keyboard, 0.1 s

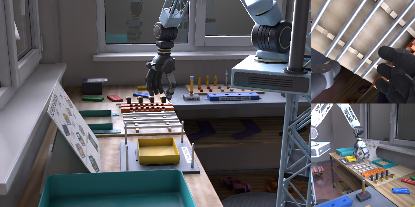R 29 477 1850, -5 100 7, -65 -9 75, 59, tips 0 -49 176, 30 32 178, 0 33 178, -30 33 178. Base. Camera 627, 0 28 96, 100 0 0

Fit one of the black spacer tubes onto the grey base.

> d2 w29 e4 x15 thumb 0 3 0
